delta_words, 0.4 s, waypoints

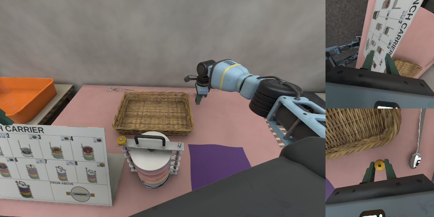R 207 514 564, -1 100 0, 5 0 100, 27. L -376 240 170, 0 100 0, -7 0 100, 32. Base. Head -18 46. Camera 1372, 0 72 70, 100 0 0

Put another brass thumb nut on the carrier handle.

R left 2 up 68 near 22 tipaway 0 close 5 L right 0 B500500500
